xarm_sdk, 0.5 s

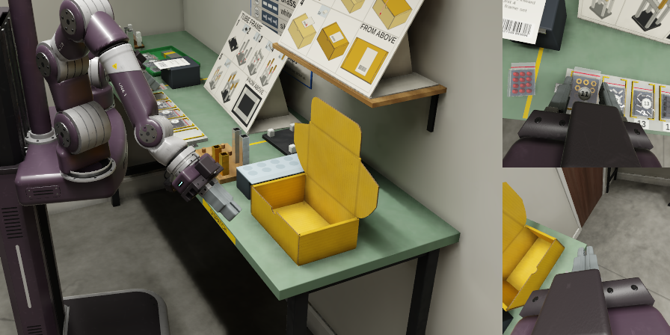R 353 -507 966, 62 -51 -60, -64 -77 -1, 4. L 245 485 869, 62 16 -76, 25 -97 0, 54. Base. Camera 184 -1577 1658, 17 86 -48, 98 -19 0
right.set_servo_cartesian([353.4, -506.7, 966.0, -179.5, -53.0, -39.9])
right.set_gripper_position(36)
left.set_servo_cartesian([244.7, 485.4, 869.5, 179.8, -40.1, 14.9])
left.set_gripper_position(484)
base.move(0.0, 0.0, 0.0)

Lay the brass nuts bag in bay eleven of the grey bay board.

right.set_servo_cartesian([353.5, -506.9, 965.9, -179.5, -52.9, -39.9])
right.set_gripper_position(63)
left.set_servo_cartesian([241.7, 486.0, 860.3, 179.9, -39.9, 14.9])
left.set_gripper_position(453)
base.move(0.0, 0.1, 0.0)
